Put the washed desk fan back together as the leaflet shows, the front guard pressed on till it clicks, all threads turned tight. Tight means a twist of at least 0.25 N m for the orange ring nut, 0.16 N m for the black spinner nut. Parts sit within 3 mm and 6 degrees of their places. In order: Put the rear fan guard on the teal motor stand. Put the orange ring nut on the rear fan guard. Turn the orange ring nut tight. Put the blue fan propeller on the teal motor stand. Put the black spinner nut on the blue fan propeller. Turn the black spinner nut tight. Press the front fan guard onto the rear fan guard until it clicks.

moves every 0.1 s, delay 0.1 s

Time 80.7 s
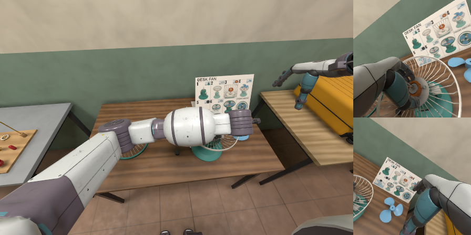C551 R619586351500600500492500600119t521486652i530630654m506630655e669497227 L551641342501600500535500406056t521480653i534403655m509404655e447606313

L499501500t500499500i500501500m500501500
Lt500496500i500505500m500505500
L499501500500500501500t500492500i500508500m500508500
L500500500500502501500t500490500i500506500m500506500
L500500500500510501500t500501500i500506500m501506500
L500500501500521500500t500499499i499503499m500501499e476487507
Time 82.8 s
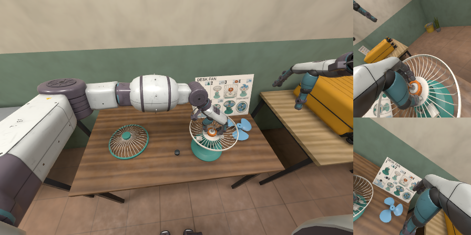C551 R619586351500600500492500600119t521486652i530630654m506630655e669497227 L551642342500600501403500525043t522474653i534410655m509411655e420572325

L501500499499545501500
L501499500499551501500
L501500499499556502500e560496510
L501500499500559502500
L500500499500559502500e564484507
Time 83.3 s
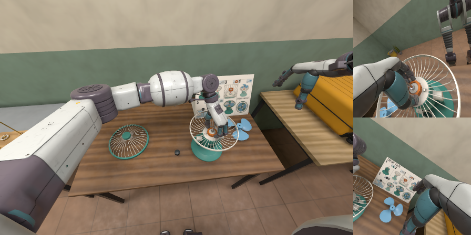C551 R619586351500600500492500600119t521486652i530630654m506630655e669497226 L551641342502600500447501585043t522474653i534410655m509411655e438576327

L500499499500554502500
L500499499500546502500
L500500499501533502500e532488501
L500499499501521502500
L499499500501511502500
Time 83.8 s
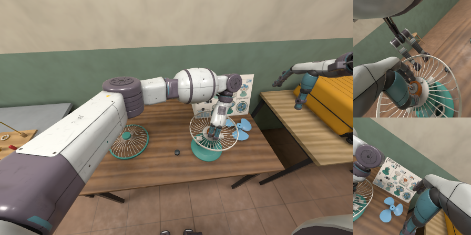C551 R619586351500600500492500600119t521486652i530630654m506630655e669497227 L551641342502600499528500596043t522474653i534411655m509412655e461570329

hold
hold
hold
hold
L500500500t500493499i499505499m500503499
L500500501500498501500t500498500i500501500m500501500
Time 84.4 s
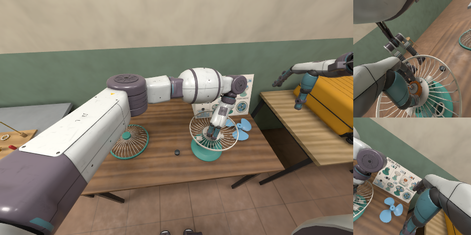C551 R619586352500600500492500600119t521486652i530630654m506630655e669497227 L551641342500600500537500593042t522474653i534411655m509412655e464569329

L500500501500491501500t500501500i500499500m500499500
L500500501500483500500
L500500501499476500500t500501500i500499500e481507500
L500500501499472499500t501501500m500499500
L500501501500467499500t501503500i500497500m500497500
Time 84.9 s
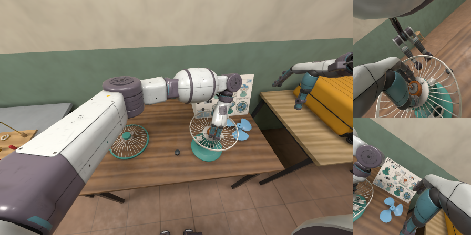C551 R619586352500600500492500600119t521486652i530630654m506630655e669497227 L551641342499600500513500599046t521476653i534409655m509410655e461570329

L500502500500463499500t500505500i500494500m500493500e462511498
L499502500500459499500t500504500i499494499
L499501501499457499500i499498499e453509495
L499501501499462498500m500500499
L500501501500470498500i500501500
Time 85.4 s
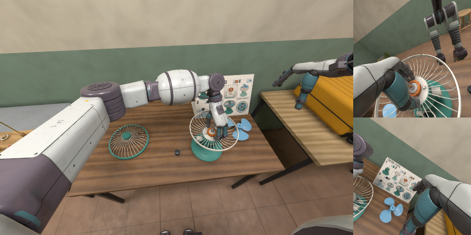C551 R619586351500600500492500600119t521486652i530630654m506630655e669497226 L551642342498600500449499586057t522480653i534403654m509403655e443575328

L500501500500478498500
L500500499500484499500
L500500500500491499500
hold
hold
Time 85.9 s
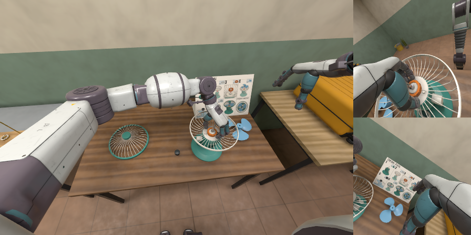C551 R619586351500600500492500600119t521486652i530630654m506630655e669497226 L551642342499600500426500567056t522481653i534404654m509404654e431577326

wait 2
Lt500497500i500503500m500503500
Lt500495500i500504500m500504500
Li500504500
Lt499496500i500504500m500504500
L500500499500501500500t499497500i500504500m500504500
L500500499500502499500t500497500i500499500m500504500e501497501
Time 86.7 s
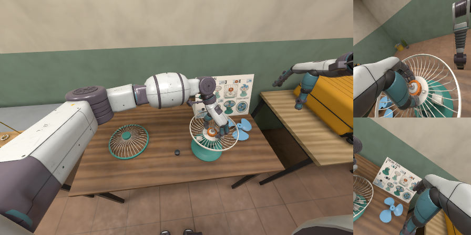C551 R619586351500600500492500600119t521486652i530630654m506630655e669497226 L551642342500600500426500567047t522476653i534408654m509409654e431577326

L500501500500505499500t500502500m500504500
L500502500500509500500t501493500i500503500m500501500
L500503499500513501500t501479496i499511498m500508497
L501502500500516501500t503466491i498517497m500514495
L501502500500516500500t503464489i498517496m500516494
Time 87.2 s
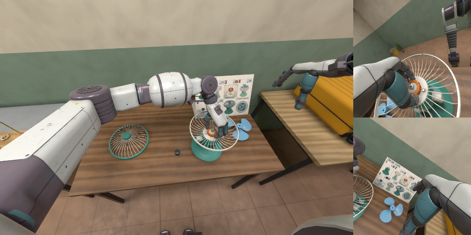C551 R619586351500600500492500600119t521486652i530630654m506630655e669497227 L551643342500600500436500577042t522474653i534410654m508412654e434577326

L501501499500515500500t501464489i498519496m500517495
L500501499500514500500
L500500500500499500500
Lt498464489
hold
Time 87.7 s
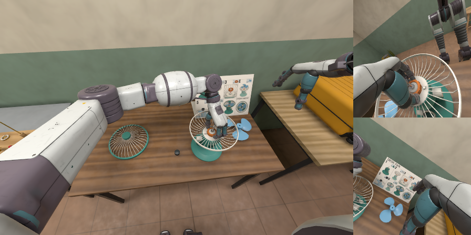C551 R619586351500600500492500600119t521486652i530630654m506630655e668497226 L551643342500600500446500584041t524473653i534410654m509413654e440577327

hold
hold
L500501500
L500502500500502500500
L500503500500504500500
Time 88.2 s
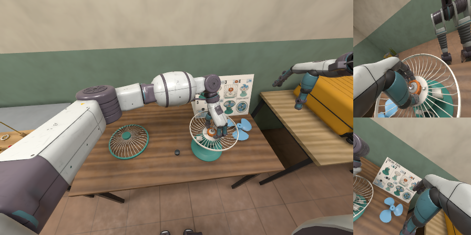C551 R619586351500600500492500600119t521486652i530630654m506630655e669497227 L551643342501600500446501584041t523473653i534411654m509413654e438577327

L500503500500506500500
L500503500500507500500
L500503500500507500500
Lt497464488
L500503500500503501500
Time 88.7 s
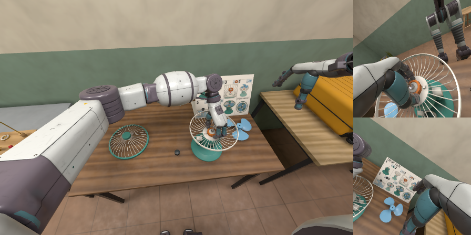C551 R619586351500600500492500600119t521486652i530630654m506630655e669497227 L551643342501600500453501588041t525473653i533410655m508413654e441577327

hold
L499503500500502500500
Lt495464488
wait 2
Ri501500500 Lt494464488
Ri502500500m502500500
Ri503500500m503500500
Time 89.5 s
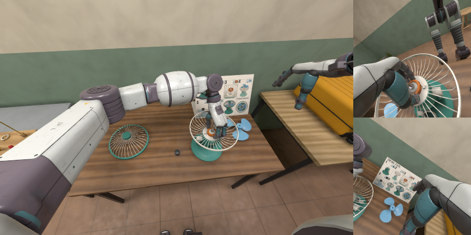C551 R619586351500600500492500600119t521486652i530629654m506630655e669497227 L551643342501600500454501589041t525473653i533410655m508413654e441577327

Lt493464488
hold
hold
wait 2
L500500500500500500500t492465488i499519495
hold
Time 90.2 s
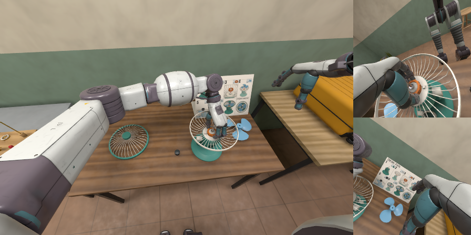C551 R619586351500600500492500600119t521486652i533629654m509630655e669497227 L551643342501600499453501588041t523473653i534410655m508413654e441577327

hold
Lt497465489i498517496m500518494
L500500500500500500500
hold
hold
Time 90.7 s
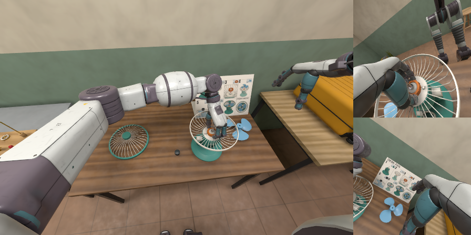C551 R619586351500600500492500600119t521486652i533629654m509630655e669497227 L551643342501600499452501588041t519473653i535411654m509412654e440578327

Lt499465489
hold
R500505502t500503501i501494501m500497500 Lt499482496i499509498m500509497
R499513504500499500500t500506501i501490501m500493500 Lt499500500i500501500m500501500
R499525508500497500500t500509501i500489500m500490500 L501496500500503500500t500501500i500499500m500499500
R498536513500495500500t500510501i500490500m500489500 L501489501501504501500
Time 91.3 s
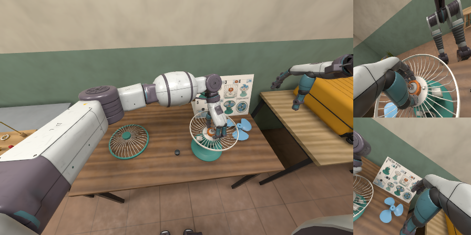C551 R619589353500600500491500600112t522491653i534621655m509625654e670499228 L551643342501600499452501588044t519475653i535410654m509411655e440578327

R497547517500492500500t500510500i500490500m500489500 L501477501t500499500i500499500m500499500
R496555519500490500500t500511500i500490500m500490500 L501463501t500500499i500499500
R497556518500490500500t500510500i500490500m500490500 L500456500499498500500t501505500i499495500m500496500e495478506
R497551516501491500500t500510500i500490500m501489500 L500453499499496500500t501508500i499492500m500493500e492476506
R497544514501491500500t500511500i500489500m501489500 L499455499500494500500t502506501i499494500e491477505
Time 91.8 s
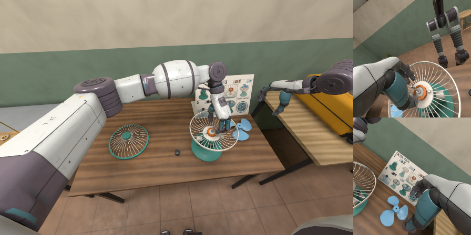C551 R617613361500600499477501597079t522507653i534605655m509608654e675527237 L551627342501600500453500588050t520477653i534406655m509408655e440571328

R496546515501490500500t500510500i500495500m500489500e494586507 L499451498500491500500i500498500e488477504
R496553518500489500500t500508500i500496500m500495500e487582511 L498443498499488500500e485473504
R495560520500488500500t500502500m500496500 L497438496499487500500e483469503
R495562520500488500500t500502500 L495436495499486500500e481468502
R496559519501488499500t500502500i500498500m500497500 L494437494499485500500e479467500
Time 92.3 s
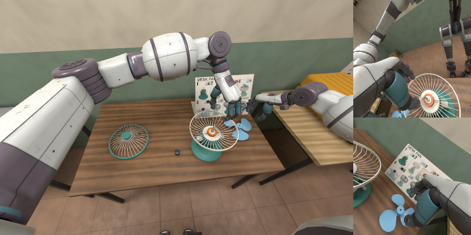C551 R615639369499600499459500591057t522519654i534596655m509596655e671568241 L550600341500600500438500579059t521482653i534403654m509403655e434557331

R496556517501490499500t500511498i500493499m500494498 L492437491499484499500e478467499
R496548514501492499500t500501500i500499500m500499500 L490437489499483499500i499500500e475465497
R497540510501494500500i500502500m500502500 L487439486500482500500e474465495
R499529507501496500500 L484441484499483500500e472465493
R500520504 L482444482499483500500e470465490
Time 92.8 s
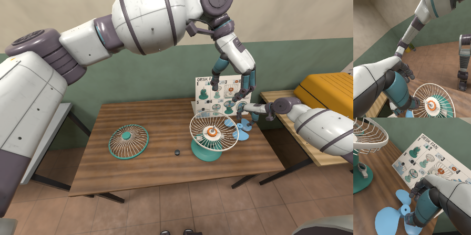C551 R613665377499600500445500584053t521521653i534595654m509595654e660592249 L545565335500600501417499555059t521482653i533403654m509403655e419536329

R500512501500499499500 L479451481499484499500e468469488
L476457480500486500500e468472486
L473466480499487500500e467477485
L472471481499488500500e466480483
L469478484499489500500e465485482
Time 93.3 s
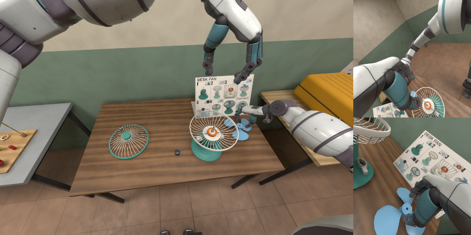C551 R614668378500600500444500583054t521521653i534595654m509595654e659594250 L534546326500600500406500534059t521482653i533403654m509403655e407524324

L467480488500490500500e464488480
L466486494499491500500e465493480
L468489500499492500500
L471493507499493500500
L473494513500493500500
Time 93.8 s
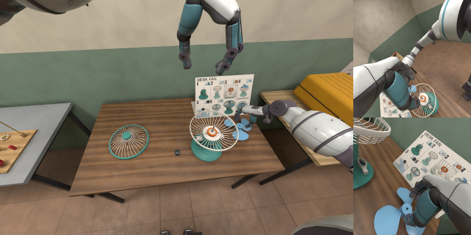C551 R614668378500600500444500583054t521521653i534595654m509595654e659594250 L518539323500600500402500518059t521482653i533403654m509403655e389519315

L474497519500493501500
L474502524500492501500e481502487
L477509527500492501500e483506489
L479515527500493500500e487508491
L483521525500494500500e488511492
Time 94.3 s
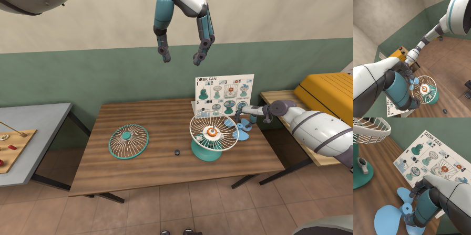C551 R614668377500600500444500583054t521521653i534595654m509595654e659594250 L506539333500600500400500505059t521482653i533403654m509403655e379520308

L486528524500494500500
L488537523
L488547522
L490555520e492527496
L492559517501499500500e493526496
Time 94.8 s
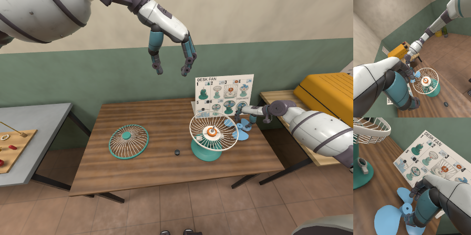C551 R613668378500600500444500583054t521521653i534595654m509595654e659594250 L499557345500600499400500499059t521482653i533403654m509403655e374530305

L494561513e494527496
L495564509e496531496
L497561507e497529496
L498558505e498527496
L499552503
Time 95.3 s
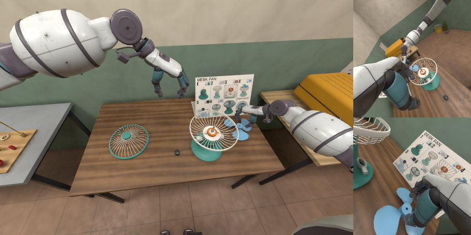C551 R614668377500600500444500583054t521521653i534595654m509595654e659594250 L496591350500600499400500498059t521482653i533403654m509403655e371547303

L499542502
L499531500
L499521500
L500511500
hold
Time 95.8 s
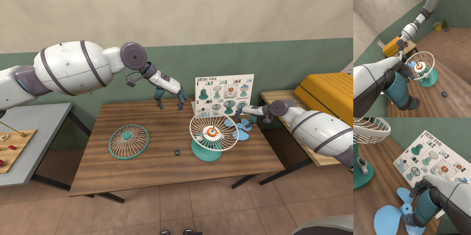C551 R613668378500600500444500583054t521521653i534595654m509595654e659594250 L496605351500600500400500498059t521482653i533403654m509403655e371554301

hold
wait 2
R500504501
R500508501 L500501500
R500513502 L500501500
R501514502500501501500
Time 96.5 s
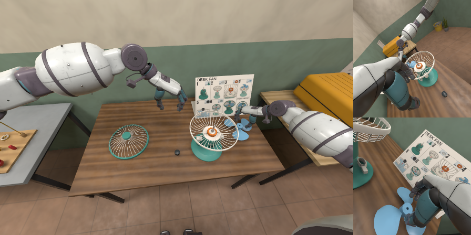C551 R613670378500600500444500583054t521521653i534595654m509595654e658596251 L496606351500600500400500498059t521482653i533403654m509403655e371555301

R500515501
R500514500
R500512500
R500508500
R500504500
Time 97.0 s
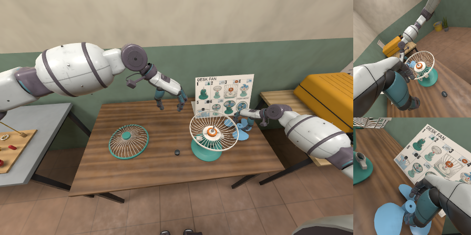C551 R614676378499600500445500584054t521521653i534595654m509595654e656599251 L496606351500600500400500498059t521482653i533403654m509403655e371555301

hold
hold
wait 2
R500500500500500499500t500504500i500497500m500497500
Rt500508500i500493500m500494500
Rt500511500i500490500m500491500
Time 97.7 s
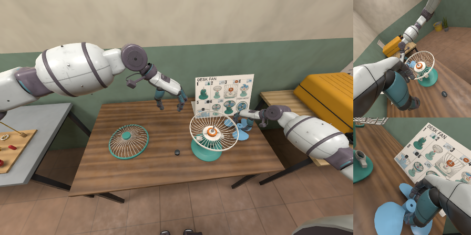C551 R614677378500600500445500584050t521523654i534593654m509593654e656599251 L496606351500600500400500498059t521482653i533403654m509403655e371555301

Rt500512499i500490500m500490500
Rt500510500i500490500m500489500
Rt500503499i500499500m500501500
R500500500t501510497i499497498m499499498
Rt502518495i498494498m499496497
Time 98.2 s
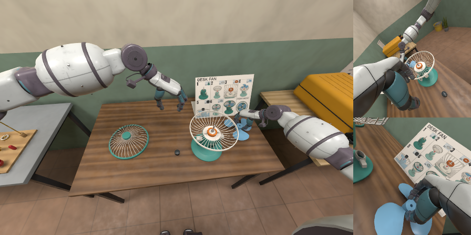C551 R614677378500600500445500584035t521530654i534585655m509586655e656599251 L496606351500600500400500498059t521482653i533403654m509403655e371555301

Ri499492498m500494498
Rt502517496i499489498m500491498
hold
R500498500
R500491500
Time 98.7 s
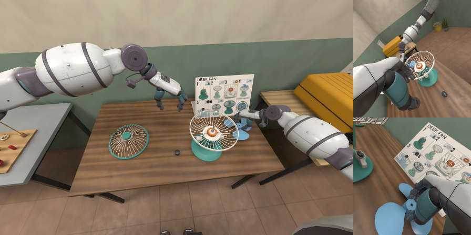C551 R614677378500600500445500584033t521532653i534586655m509585654e656599251 L496606351500600500400500498059t521482653i533403654m509403655e371555301

R500482500
R500468500
R500458500
R498446500
R497441498
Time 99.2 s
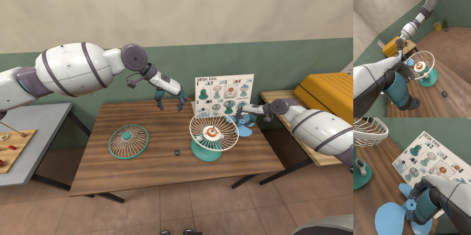C551 R613661378501600500445500584033t521532653i534585655m509585654e660591250 L496606351500600500400500498059t521482653i533403654m509403655e371555301

R495437497
R492438496
R490441495
R487446493
R485453491
